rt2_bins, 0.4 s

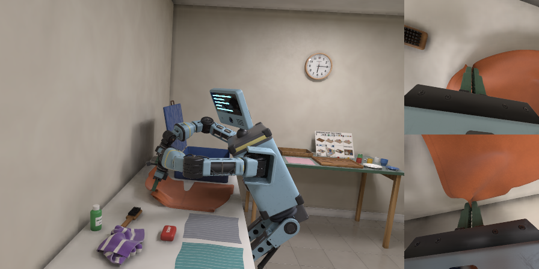R 678 -194 140, 39 -1 -92, 0 100 -1, 4. L 616 133 81, 33 0 -94, 1 -100 1, 4. Base. Camera 273 1685 662, 6 -99 -16, -100 -7 6

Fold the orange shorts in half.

0 102 128 156 128 124 128 241 118 128 142 129 122 128 255 128 128 128
